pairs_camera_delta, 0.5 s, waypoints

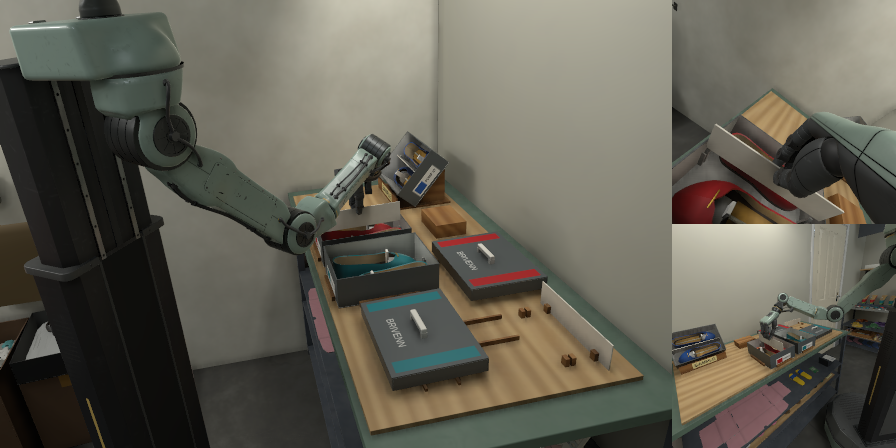R 66 -50 1600, 4 86 50, -20 -49 85, 0, tips 19 47 148, 30 64 150, 8 64 150, -14 52 67. Base. Camera 767, -7 -91 -41

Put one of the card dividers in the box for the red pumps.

position x=+4 y=+35 z=+17 rotation rx=-0.2 ry=-0.3 rz=+0.6 grip=+1 thumb thumb_x=+2 thumb_y=+12 thumb_z=-4 index index_x=-1 index_y=-6 index_z=-2 middle middle_x=+0 middle_y=-5 middle_z=-3 ring ring_x=+0 ring_y=+0 ring_z=+0 | base forward=+0 left=+0 turn_left=+0.0
